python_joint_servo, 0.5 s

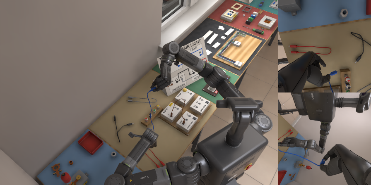R joints 105 -1 -56 50 137 -95 -122, 433 144 443, 7 82 -57, -100 8 0, 1, tips 15 34 125, 16 56 126, 7 45 63, -10 43 56, -22 42 51. L joints 74 72 -81 138 67 -69 -152, 384 209 90, 67 -53 -52, 38 -35 86, 16, tips 15 -25 124, 15 -69 125, 6 -43 74, -10 -40 66, -21 -39 60. Torso joints 273. Base. Camera -217 588 1379, 55 -30 -78, -51 -86 -3
right.servo_j([1.826, -0.010, -0.982, 0.881, 2.396, -1.653, -2.136])
right.gripper.move(0.001)
right.move_thumb(0.015, 0.034, 0.125)
right.move_index(0.016, 0.056, 0.126)
right.move_middle(0.007, 0.045, 0.063)
right.move_ring(-0.010, 0.043, 0.056)
right.move_little(-0.022, 0.042, 0.051)
left.servo_j([1.291, 1.263, -1.417, 2.410, 1.172, -1.209, -2.651])
left.gripper.move(0.016)
left.move_thumb(0.015, -0.025, 0.124)
left.move_index(0.015, -0.069, 0.125)
left.move_middle(0.006, -0.043, 0.074)
left.move_ring(-0.010, -0.040, 0.066)
left.move_little(-0.021, -0.039, 0.060)
torso.move(0.273)
base.move(0.000, 0.000, 0.000)

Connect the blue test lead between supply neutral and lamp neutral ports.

right.servo_j([1.826, -0.010, -0.982, 0.882, 2.396, -1.653, -2.135])
right.gripper.move(0.000)
right.move_thumb(0.016, 0.052, 0.119)
right.move_index(0.019, 0.037, 0.118)
right.move_ring(-0.011, 0.042, 0.056)
right.move_little(-0.021, 0.041, 0.051)
left.servo_j([1.235, 1.136, -1.433, 2.262, 1.163, -1.116, -2.627])
left.move_thumb(0.015, -0.026, 0.124)
left.move_middle(0.006, -0.043, 0.073)
left.move_little(-0.022, -0.039, 0.060)
